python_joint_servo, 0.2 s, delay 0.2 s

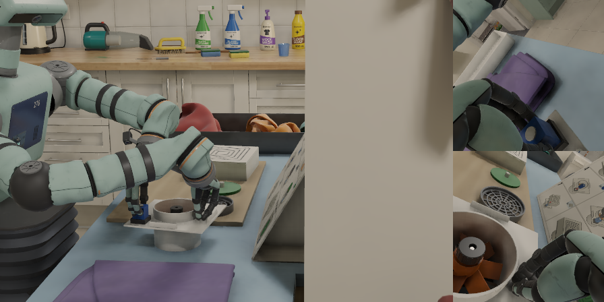R joints 72 53 -42 76 130 -90 -3, 587 -168 877, -24 11 -97, 41 91 0, 0, tips 12 37 104, 19 44 105, 4 42 104. L joints 90 10 -54 75 104 -82 3, 465 -194 896, 2 -2 -100, 10 99 -1, 24, tips 14 -21 104, 17 -58 106, 3 -58 105. Torso joints 161. Base. Camera 953 -1605 1400, -20 95 -25, 98 20 -2
right.servo_j([1.252, 0.919, -0.734, 1.331, 2.272, -1.577, -0.052])
right.gripper.move(0.000)
right.move_thumb(0.012, 0.037, 0.104)
right.move_index(0.019, 0.044, 0.105)
right.move_middle(0.004, 0.042, 0.104)
left.servo_j([1.571, 0.168, -0.938, 1.308, 1.808, -1.428, 0.060])
left.gripper.move(0.024)
left.move_thumb(0.014, -0.021, 0.104)
left.move_index(0.017, -0.058, 0.106)
left.move_middle(0.003, -0.058, 0.105)
torso.move(0.161)
base.move(0.000, 0.000, 0.000)

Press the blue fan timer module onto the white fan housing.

right.servo_j([1.276, 0.990, -0.717, 1.408, 2.314, -1.599, 0.012])
right.move_thumb(0.012, 0.040, 0.103)
right.move_index(0.018, 0.041, 0.104)
right.move_middle(0.004, 0.042, 0.105)
left.servo_j([1.627, 0.289, -0.914, 1.428, 1.849, -1.475, 0.231])
left.gripper.move(0.052)
left.move_thumb(0.012, -0.005, 0.104)
left.move_index(0.017, -0.073, 0.106)
left.move_middle(0.003, -0.074, 0.106)
